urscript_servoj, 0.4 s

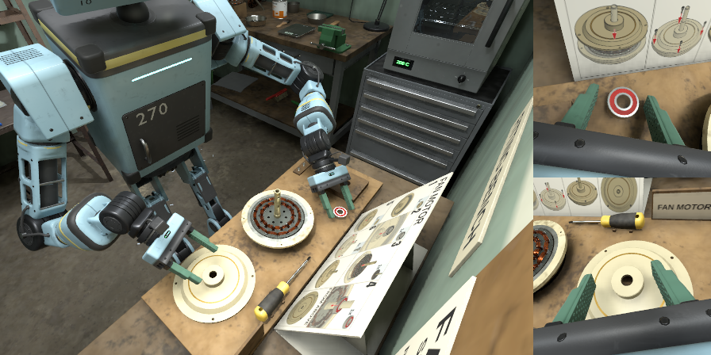R joints 17 29 -15 131 -154 66 9, 459 -192 93, 74 35 -58, 43 -91 -1, 73. L joints 64 47 -72 101 -154 42 49, 583 198 35, 72 -28 -64, -36 -93 1, 60. Torso joints 485. Base. Camera 807 -335 694, -50 51 -69, 73 69 -2
servoj([0.2887, 0.5098, -0.2562, 2.2902, -2.6958, 1.1505, 0.1537]) # right
rq_move(86) # right
servoj([1.1238, 0.8233, -1.2517, 1.7649, -2.6897, 0.7335, 0.8487]) # left
rq_move(117) # left
set_torso([0.485])
set_base([0.000, 0.000, 0.0000])

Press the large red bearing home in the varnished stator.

servoj([1.1210, 0.8210, -1.2490, 1.7676, -2.6956, 0.7391, 0.8535]) # left
rq_move(209) # left
set_base([0.000, 0.000, -0.0003])
